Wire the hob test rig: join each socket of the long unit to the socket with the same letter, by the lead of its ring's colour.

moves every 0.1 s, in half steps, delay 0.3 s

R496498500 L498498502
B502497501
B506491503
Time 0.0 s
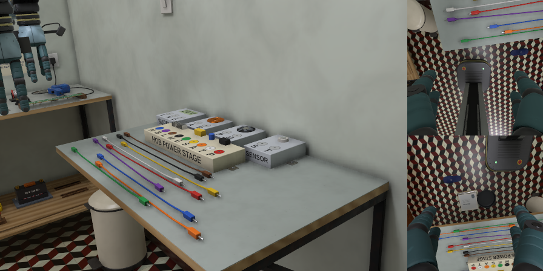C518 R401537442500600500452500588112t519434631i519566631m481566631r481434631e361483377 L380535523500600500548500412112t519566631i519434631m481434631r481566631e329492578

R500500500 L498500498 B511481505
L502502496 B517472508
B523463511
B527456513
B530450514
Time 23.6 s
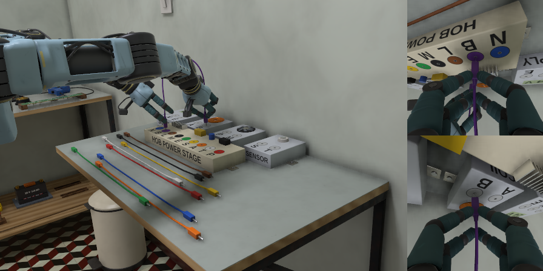C518 R495577558525571566408496540004t518491629i519511630m481505628r481495628e464521449 L464577551566573518471502596005t519510629i519489630m481495627r481505627e357517565

R501520501 L501518499
R503522503 L504524501
R501524501 L504524501
R503528503 L506528503e511510497
Le507504498
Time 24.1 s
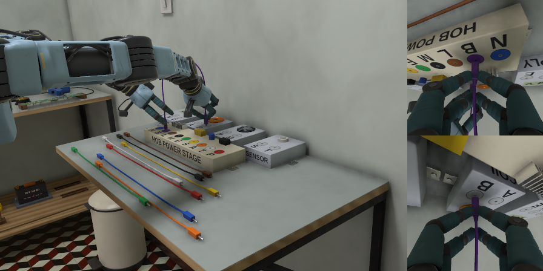C518 R496579559525572565408497539004t518491629i519511630m481505628r481495628e462522451 L464578551566573518471502596004t518510629i519489630m481495627r481505627e358518565

R504520504 L506522503
Rt501530480i500458465 Lt501470480i500542465
L506518503500498500500
R503518503499500501500
hold
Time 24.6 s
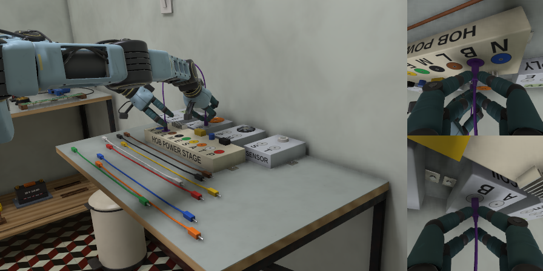C518 R495580559525572565408497539004t518491629i519511630m481505628r481495628e460524452 L464580551566573518471502596004t518510629i519490629m481495627r481505627e359518564

hold
hold
R503514503t500516492i500475486m500479487r500521487 L506514503t500484492i500525486m500520487r500480487
R501510501t500499500i500499500m500501500r500499500 L504508501t499500500i500500499m500501500r500499500
R501506501t500498500i500502500m500502500r500498500 L504504501t500502500i500498500m500498500r500502500
R501502499t500499500i500501500m500501500r500499500 L500500500t500501500i500499500m500499500r500501500
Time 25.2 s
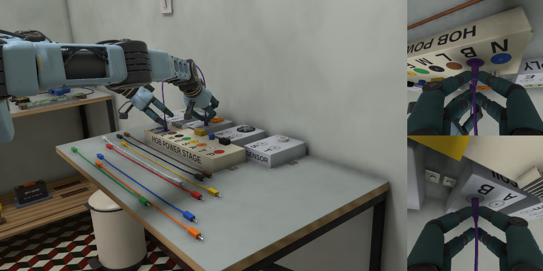C518 R496580559524573564408496539005t518491629i519511630m481505628r481495628e460525453 L464580551566573519471502596005t518510629i519489630m481495628r481505627e359518564

R494494480t500498500i500502500m500501500r500499500 L481494494t501502500i500499500m500498499r500502499
R480484457t500496500i500503500m500505500r500495500 L456484483t500504500i500497500m500495500r500505500
R469468433t500493501i500506500m500509502r500491502 L433468476501502499500t500506501i500495501m500491502r500509502
R465452421499496499500m500510502r500490502 L421452473501506501500t500506501m500491502r500509502e432478511
R465444423492486500500t500496501i500503500m500508502r500492502 L423444474499516507500m500492502r500508502
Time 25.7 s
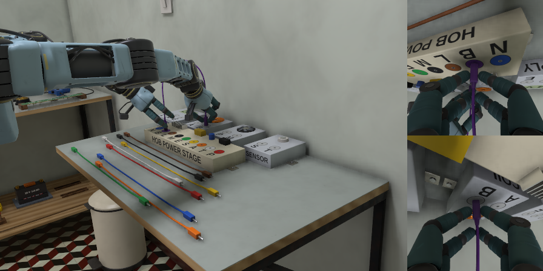C518 R495581557525573564408496539013t518487630i519516631m481508628r481492628e464522449 L462580550566573519471502596012t518513629i519485630m481491628r481509628e356518565

R468444435486476501500r500495501 L430446476499530513500r500505502
R473454447482468502500t500498501m500503501r500497501 L443456477498540517500i500499500
R477464454479464502500t500502501i500497501m500499501r500501501 L451466479498544520500i500501500
R477476451479462502500t500505499i500493498m500492498r500507498 L458476483499544521500t500495499i500509497m500508498r500492497
R475484444479460502500t500502500i500497500m500498500r500502500 L461484483502544521500t500498501i500502500m500502501r500498500
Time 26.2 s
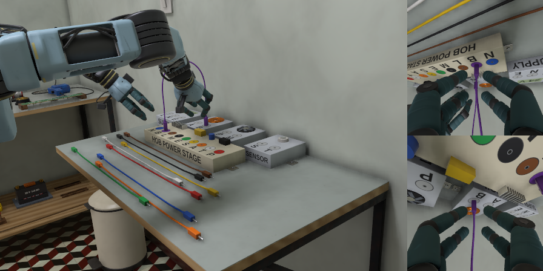C518 R489571544520575563405499532023t518481631i519520631m481518631r481482630e473511436 L447571546565575512481501598022t518519630i519481631m481482630r481518630e343514566

R480492424480460501500 L463492484506544522500t500493498i500512496m500511497r500487496
R485500404479460499500r500498501 L464500486508544524500t500501501i500498501m500498501r500502501
R490504384477460498500 L466506487509544522500
R494508371476460497500 L468508487509544522500r500506502
R497510363477460495500 L468508487511542521500e514490499
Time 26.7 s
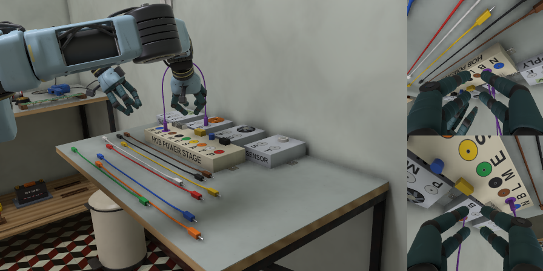C518 R484568530502585553400501502017t518483631i519517631m481516631r481484631e478508425 L437567542552585493515498599009t518514630i519489629m481488629r481511629e336510566

R499510360477462495500 L469510490511542521500e517488499
R501512358477462495500 L470512491511540521500
R502514360477464495500 L473512491511540518500
R502516360479464494500 L474516492511538518500
R503518358479464494500 L474518492511536518500
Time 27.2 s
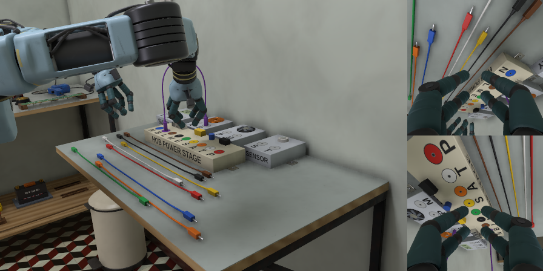C518 R483570502493592538403503475018t518483631i519517631m481516631r481483631e481508405 L431570540535593486546496589017t518517631i519484631m481483631r481517631e338509566

R503520358477466492500e484498411 L474520492512536519500
R505522360477466492500 L473522494512536519500
R505528365476468491500 L476528494512534519500
R504534375476470491500 L477536495512532519500
R504550408477478492500 L484550496512524517500
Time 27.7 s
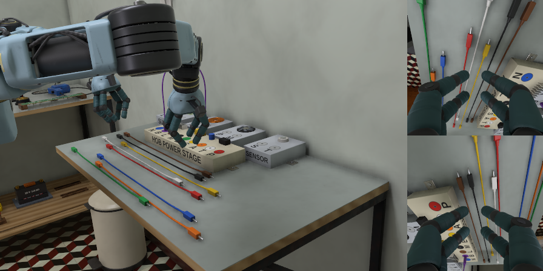C518 R484574472491597522413503452018t518483631i519517631m481516631r481483631e479509385 L425574538518597487568497573017t518517631i519484631m481483631r481517631e342508566

R501564443480486492500 L490562496512514514500
R499564475487494493500 L494562497510506510500e534508499
R497552492491498495500 L499552499
R497530497 L499532499
hold
